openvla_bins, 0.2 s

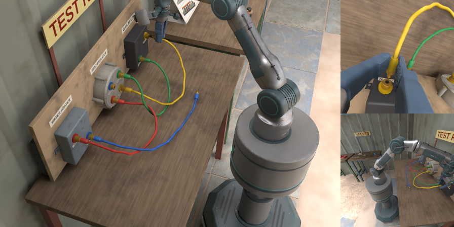R -53 -353 1831, -9 74 67, -34 61 -72, 16. Base. Camera 1259, 0 -69 -73

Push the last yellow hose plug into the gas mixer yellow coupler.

125 127 129 129 129 127 0 128 128 128
